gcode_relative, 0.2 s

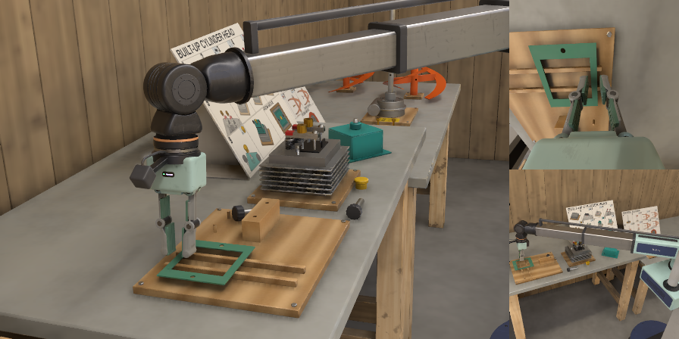R 647 829 32, 0 13 -99, 100 1 0, 20. Base. Camera 209 1633 446, 34 -88 -32, -94 -35 -4

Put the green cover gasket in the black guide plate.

G91 G1 X-0.1 Y0.2 Z-3.0
